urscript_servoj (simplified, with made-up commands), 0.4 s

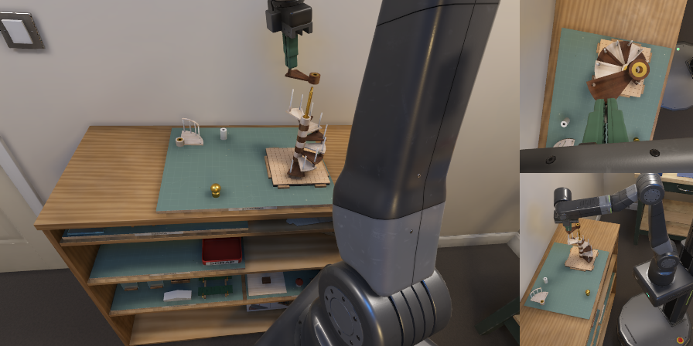R joints 23 24 73 -12 83 -87, 465 -288 1164, -9 -19 -98, -92 40 0, 3. Torso joints 474. Base. Camera 75 242 1409, 48 -57 -67, -72 -69 7
servoj([0.3930, 0.4265, 1.2749, -0.2129, 1.4474, -1.5219])
rq_move(249)
set_torso([0.474])
set_base([0.000, 0.000, 0.0000])

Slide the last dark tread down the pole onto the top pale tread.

servoj([0.3900, 0.4315, 1.3053, -0.2127, 1.4144, -1.5109])
rq_move(255)
